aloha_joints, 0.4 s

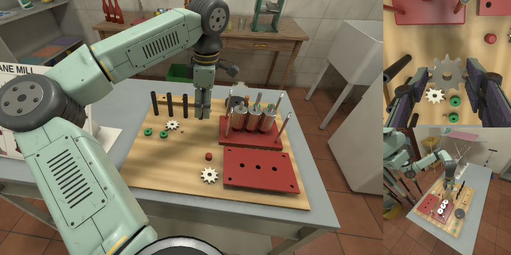R joints -39 108 72 103 68 103 40, 667 -123 146, 0 0 -100, -95 31 0, 49. Torso joints 581. Base. Head -10 45. Camera 236 -14 494, 70 -12 -70, -17 -99 0
[-0.688, 1.878, 1.256, 1.793, 1.190, 1.792, 0.689, 0.41, 0.581, 0.000, 0.000, 0.000, -0.168, 0.781]

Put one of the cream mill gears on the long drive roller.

[-0.492, 1.995, 1.236, 1.615, 1.112, 1.856, 0.624, 0.33, 0.581, 0.000, 0.000, 0.000, -0.168, 0.781]
